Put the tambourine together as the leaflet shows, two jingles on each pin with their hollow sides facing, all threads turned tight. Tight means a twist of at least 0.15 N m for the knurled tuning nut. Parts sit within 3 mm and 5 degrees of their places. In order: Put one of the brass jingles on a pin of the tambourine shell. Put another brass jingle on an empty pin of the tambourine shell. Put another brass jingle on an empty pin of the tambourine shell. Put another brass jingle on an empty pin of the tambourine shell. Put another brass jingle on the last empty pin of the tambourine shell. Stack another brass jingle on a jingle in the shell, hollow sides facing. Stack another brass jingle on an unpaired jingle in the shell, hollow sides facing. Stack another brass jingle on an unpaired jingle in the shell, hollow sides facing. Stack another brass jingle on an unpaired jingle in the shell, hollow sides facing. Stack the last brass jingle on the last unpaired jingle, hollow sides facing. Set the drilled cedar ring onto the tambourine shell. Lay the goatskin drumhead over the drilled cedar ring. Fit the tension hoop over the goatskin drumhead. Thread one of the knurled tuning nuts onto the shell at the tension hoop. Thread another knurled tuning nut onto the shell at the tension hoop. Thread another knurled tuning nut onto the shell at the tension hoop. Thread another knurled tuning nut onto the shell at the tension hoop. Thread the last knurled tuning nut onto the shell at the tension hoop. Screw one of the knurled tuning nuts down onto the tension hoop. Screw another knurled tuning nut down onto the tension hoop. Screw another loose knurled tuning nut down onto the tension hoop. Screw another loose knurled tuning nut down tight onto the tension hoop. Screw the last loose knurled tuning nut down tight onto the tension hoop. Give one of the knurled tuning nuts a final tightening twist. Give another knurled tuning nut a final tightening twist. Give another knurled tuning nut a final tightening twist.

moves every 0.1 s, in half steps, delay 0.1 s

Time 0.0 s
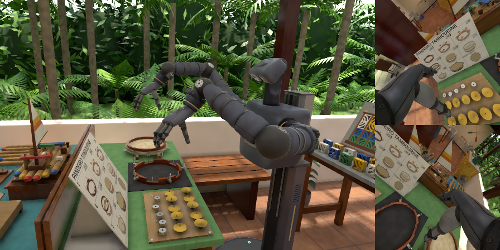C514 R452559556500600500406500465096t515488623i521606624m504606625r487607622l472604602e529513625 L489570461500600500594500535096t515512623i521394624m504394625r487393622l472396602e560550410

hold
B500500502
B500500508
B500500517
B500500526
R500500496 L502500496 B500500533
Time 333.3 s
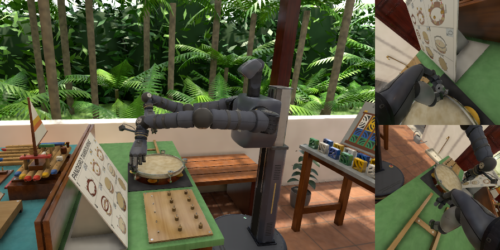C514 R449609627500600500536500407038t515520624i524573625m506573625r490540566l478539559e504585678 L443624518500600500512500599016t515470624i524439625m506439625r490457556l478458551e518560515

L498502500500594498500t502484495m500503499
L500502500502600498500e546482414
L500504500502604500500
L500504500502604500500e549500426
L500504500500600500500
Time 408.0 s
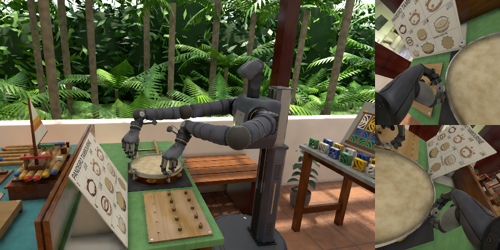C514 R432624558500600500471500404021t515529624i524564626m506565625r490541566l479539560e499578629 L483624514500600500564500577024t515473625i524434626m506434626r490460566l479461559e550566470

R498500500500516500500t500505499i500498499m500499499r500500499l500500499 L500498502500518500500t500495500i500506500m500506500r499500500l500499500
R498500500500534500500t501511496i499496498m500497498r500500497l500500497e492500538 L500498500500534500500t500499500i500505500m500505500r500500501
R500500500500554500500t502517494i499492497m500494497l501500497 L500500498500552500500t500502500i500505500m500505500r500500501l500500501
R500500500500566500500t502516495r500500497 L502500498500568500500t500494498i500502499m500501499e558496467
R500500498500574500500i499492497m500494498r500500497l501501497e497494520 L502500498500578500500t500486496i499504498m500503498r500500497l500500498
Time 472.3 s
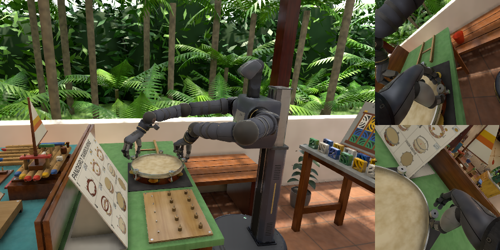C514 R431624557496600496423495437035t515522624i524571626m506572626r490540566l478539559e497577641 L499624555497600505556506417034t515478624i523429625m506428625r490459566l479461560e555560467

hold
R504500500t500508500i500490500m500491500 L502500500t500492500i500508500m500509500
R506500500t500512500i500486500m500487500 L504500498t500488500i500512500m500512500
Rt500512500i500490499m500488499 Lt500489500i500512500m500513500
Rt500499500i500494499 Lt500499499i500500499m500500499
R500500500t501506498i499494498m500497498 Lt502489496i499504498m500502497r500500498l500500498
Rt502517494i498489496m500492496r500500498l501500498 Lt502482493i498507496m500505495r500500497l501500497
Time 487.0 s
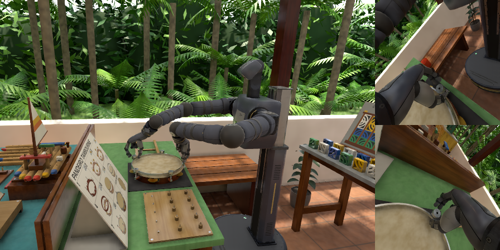C514 R433624559495600500401495514034t515522625i523571625m507571625r490541564l479539558e500573626 L501624555501600506476506403034t516478625i524428626m507429625r490460565l478460558e545566474

R502498502500454500500r500499501 L502500500500452500500e531480477
R502498502500440500500r500499501 L502500500500438500500
R500500502500436500500 L502498500498432500500
R500500500500438500500e494502542 L500498500500436500500
R500498500498452500500 L500498502502450500500
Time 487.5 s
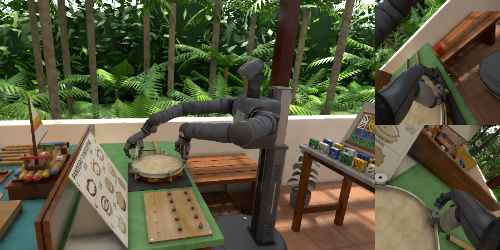C514 R433624559495600499405495471034t515522625i523571625m507571625r490540566l478539560e497574638 L501624555499600504523505403035t516478625i524428626m507429625r490460566l479461559e553561469

R498498502498468500500 L502500500502466500500
R500500502500484500500 L500500500500482500500e502482502
R500500500 L500500500
hold
hold
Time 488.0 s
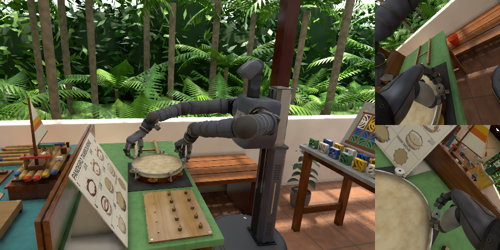C514 R433624559496600497416495447034t515522625i523571625m507571625r490540566l478539560e497575643 L501624555497600505548506413035t516478625i524428626m507429625r490460566l479461559e555555468

hold
R498500504t500507499i500496500m500495500 Lt499494500i500506500m500505500
R496500508t500513499i500489500m500488500 Lt499487500i500513500m500511500
Rt500513500i500489500m500488500 Lt500487500i500513500m500512500
Rt500501500i500490500m500495500 Lt500496499i499503499m500501500
R500500502t500500499i501500500 Lt501489496i499503498m499503498r500500498l500500499
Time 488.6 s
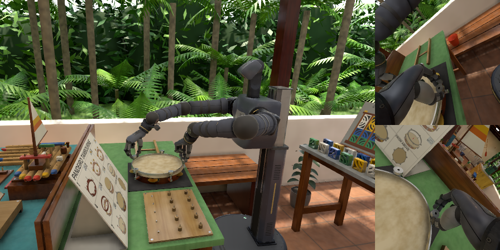C514 R433624560496600497415495447019t515529625i523563625m507563626r490540566l478539560e497575643 L501624555497600505548506413018t515470625i524438626m507437626r490460566l479461559e555555468

Rt501513496i499496499m499493497r500500499l501500499 Lt502479492i498507496m499508495r500500497l500500497
Rt502524492i498492497m499488495r500500497l501500497 Lt502481493
R500500502500502500500t503531488i498487495m499484493 L498498502500502500500t502481493i498509497m500509496r500500497l501499497
R500500500500512500500m499484492r500500497l501500497 L498498502500512500500t502483494r500500497
R500500500500524500500i498487495m499484492r500500497 L498498500500524500500r500500497l501499498
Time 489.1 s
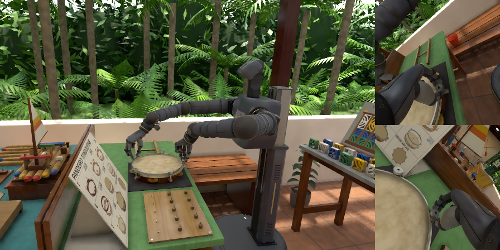C514 R433624560496600497415495447015t516531624i524561625m506562626r490540563l479539557e497575643 L501624555498600505548505412016t515468624i524437625m506437625r490460563l479461556e555555468

R500500500500538500500i497487495r500500497l500500498 L500498498500538500500m500508497r500500497l500500498
R500500500500548500500r500500497l500500498 L500498500500546500500
R500498500500550500500 L502498502500550500500t499482494i499510497r500499497l500500498
R498498500500550500500t508528489i497489496r500501497l500501498 L502498502500552500500t498479492i499511496m500510496l500499498
R498498502500550500500e508488454 L500498500500550500500t497481493i499509497m500509496e471516519
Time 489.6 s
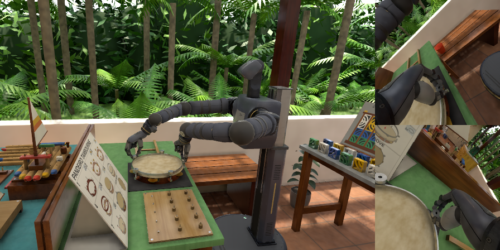C514 R433624559495600499402495480014t510532624i524559625m506562626r490540559l479539554e497574637 L501624555499600505515505401015t518468624i523438625m506437624r491460558l479460553e551562469

R500498502500548500500t513527490m499484493l500501498 L500498502500548500500t496479492i498510497m500509496r499499499l500499499
R500498500500542500500i498491497r499501499 L500498502500542500500t495476490i498511496m500510495l500499499
R502498498500536500500t516526491i498492497l500501499 L500498502500534500500t494475489r499499499
R502498498502522500500r500501499 L502498502500520500500r500498499
Rt517525491r500502499 L502498500500508500500t492476490
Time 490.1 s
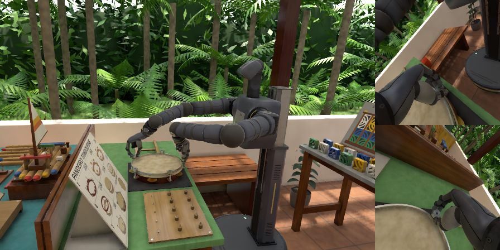C514 R432624560495600501402495521014t507532623i524558625m505563626r490541557l478541551e500573625 L501624555502600505474505404013t521467623i523439624m506438624r490458556l478458551e544566474

hold
Rt518525491m500484493 Lt490477490m500511495
Rt512519494i498494497m500488495 Lt493483494i499507498m500508497
Rt505506499i499498500m500496499 Lt497494498i500502499m500503499
Rt499499500i500501500m500501500 Lt500501500i500499500m500499500
Rt500498500i500502500m500502500 Lt500502500i500498500m500498500
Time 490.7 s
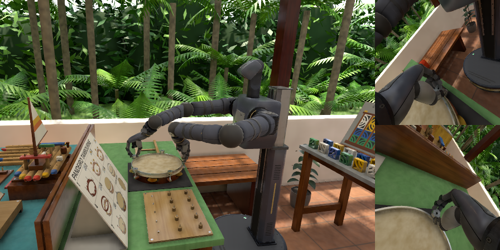C514 R433624560495600502403495523015t508531624i524559625m506564626r490543556l478542551e500573624 L501624555502600505471506404014t521467624i523439624m505438624r490457556l478458551e544566475

R502500500t501497500i500503500m499502500 Lt499503500i500497500m500496500
Rt501496500i500504500m499503500 L500498500t499503500i500496500m500496500
Rt504492500i500510500m500508499r500499502l500499501 Lt496508500i500493500m501493500r500502503l500502504
Rt505494500m501506498r500498506l501498505 Lt495507501i500494501m501496501r500501503l500501503
Rt505497500i499506500m501502499r500499504l500499504 Lt495505501r500502506l501502505
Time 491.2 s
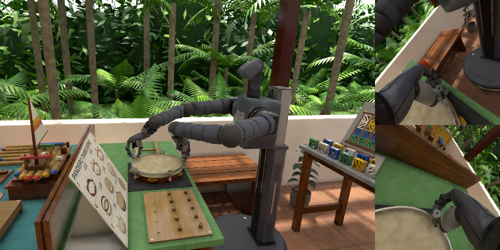C514 R433624560495600501403495524027t509525624i525565625m505569626r490543556l478541551e501573623 L501624555502600505471506404025t521473624i524434624m506431624r490457557l478459552e544566475

Rt504499501r500497504l500499502 Li500498501m500499501r500501504l501501503
Rr500498504l500500502 Li500499500l500500502
Lt499500500r500500502l500500502
R500500500500498500500 L500500500500498500500r500500502
R500500500498488500500r500501501l500500502 L500500500500486500500r500500502l500500502
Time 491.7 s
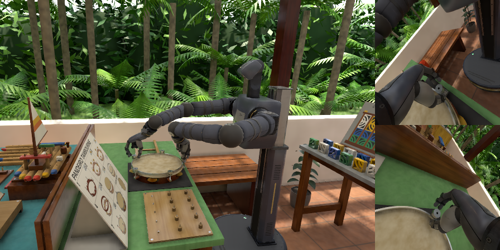C514 R433624560495600502403495524035t515522625i524571625m506572625r490539564l478540557e501573623 L501624555502600505471506404034t516478625i524429625m506429625r490459563l478460557e544566475

R500500502498474500500r500501501 L500500500500472500500r500500502l500500502e521486483
R500498504500454500500r500501501 L500500502500452502500
R500498502500438500500r500500501l501500501 L500500502498434502500r500501501
R500500502500432500500 L502500500500428500500r500501501e541468474
R500500502500434500500e493504556 L500498500502430500500l501500500
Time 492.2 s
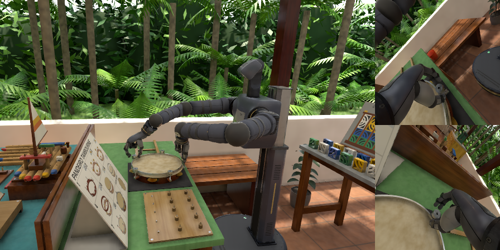C514 R433624560495600500400495491035t515522625i524571625m506572625r490540566l478540559e498573634 L501624555500600505506505400034t515478625i524429625m506429625r490459565l478461559e550562470

R498498502498448500500l500499501 L500498500500444500500
R498496502498464502500 L502498502500460500500
R500500500500482500500
R500502500500494500500 L500500500500494500500
hold
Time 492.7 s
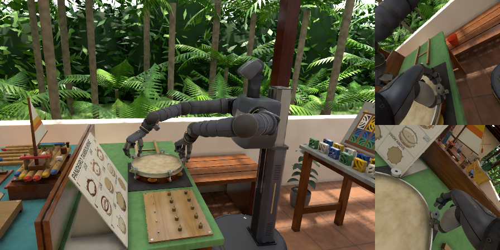C514 R433624560496600498413495451035t515522625i524571625m506572625r490540566l479539560e497575643 L501624555497600504548505412034t515478625i524429625m506429625r490460566l479461559e555554468

hold
hold
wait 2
R502498504t500507500i500495501m500494500 L498500500t500493500i500505500m500506500
R502498508t500513500i500489501m500488500 Lt500487500i500511500m500512500
R500498508t500513500i500488500m500488500 L498498502t500487500i500512500m500513500
